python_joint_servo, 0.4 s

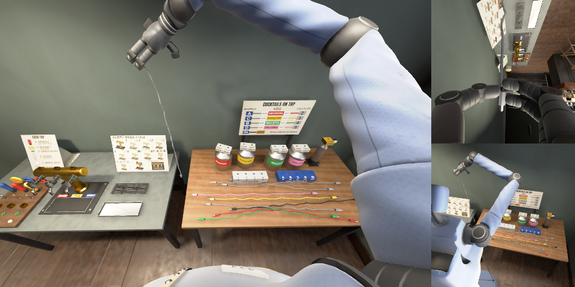R joints 103 22 -76 97 -54 12 9, 789 244 805, 17 77 -61, -98 21 0, 5, tips 0 -17 159, 15 7 161, -15 14 160. Torso joints 930. Base. Camera 141 -11 970, 71 -5 -70, -8 -100 0
arm.servo_j([1.806, 0.387, -1.322, 1.692, -0.946, 0.202, 0.161])
arm.gripper.move(0.005)
arm.move_thumb(0.000, -0.017, 0.159)
arm.move_index(0.015, 0.007, 0.161)
arm.move_middle(-0.015, 0.014, 0.160)
torso.move(0.930)
base.move(0.000, 0.000, 0.000)

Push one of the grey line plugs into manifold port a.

arm.gripper.move(0.000)
arm.move_thumb(0.000, -0.004, 0.152)
arm.move_index(0.015, -0.005, 0.154)
arm.move_middle(-0.015, 0.004, 0.155)
